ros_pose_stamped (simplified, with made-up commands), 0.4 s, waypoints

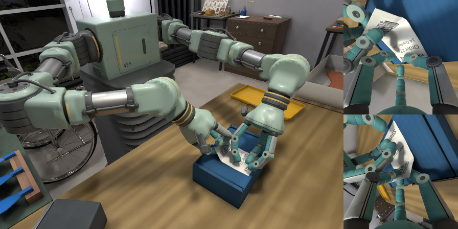R 590 -82 94, 38 55 -74, -79 -22 -57, 0, tips 0 -9 145, 5 2 146, -3 0 144. L 667 -83 90, -1 -57 -82, 2 82 -57, 23, tips 0 15 144, 18 -11 146, -19 -11 147. Base. Camera 806 -463 485, -61 56 -56, 70 71 -5
right_pose: {position: {x: 0.5903, y: -0.0815, z: 0.0944}, orientation: {x: -0.780, y: 0.513, z: -0.011, w: 0.357}}
right_gripper: {position: 0.0000}
right_thumb: {thumb_x: 0.0000, thumb_y: -0.0094, thumb_z: 0.1446}
right_index: {index_x: 0.0054, index_y: 0.0020, index_z: 0.1464}
right_middle: {middle_x: -0.0035, middle_y: 0.0001, middle_z: 0.1442}
left_pose: {position: {x: 0.6670, y: -0.0833, z: 0.0896}, orientation: {x: -0.010, y: -0.955, z: 0.298, w: 0.000}}
left_gripper: {position: 0.0227}
left_thumb: {thumb_x: 0.0000, thumb_y: 0.0155, thumb_z: 0.1435}
left_index: {index_x: 0.0182, index_y: -0.0106, index_z: 0.1461}
left_middle: {middle_x: -0.0186, middle_y: -0.0109, middle_z: 0.1467}
base: {forward: 0.0000, left: 0.0000, turn_left: 0.000}

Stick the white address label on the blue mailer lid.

right_pose: {position: {x: 0.5908, y: -0.0805, z: 0.0939}, orientation: {x: -0.782, y: 0.512, z: -0.010, w: 0.355}}
right_gripper: {position: 0.0041}
right_thumb: {thumb_x: 0.0000, thumb_y: -0.0145, thumb_z: 0.1453}
right_index: {index_x: 0.0095, index_y: 0.0040, index_z: 0.1467}
right_middle: {middle_x: -0.0071, middle_y: 0.0025, middle_z: 0.1449}
left_pose: {position: {x: 0.6661, y: -0.0859, z: 0.0829}, orientation: {x: -0.011, y: -0.955, z: 0.297, w: 0.002}}
left_gripper: {position: 0.0393}
left_thumb: {thumb_x: 0.0000, thumb_y: 0.0373, thumb_z: 0.1512}
left_index: {index_x: 0.0212, index_y: -0.0125, index_z: 0.1470}
left_middle: {middle_x: -0.0187, middle_y: -0.0114, middle_z: 0.1468}
base: {forward: 0.0000, left: -0.0001, turn_left: 0.000}
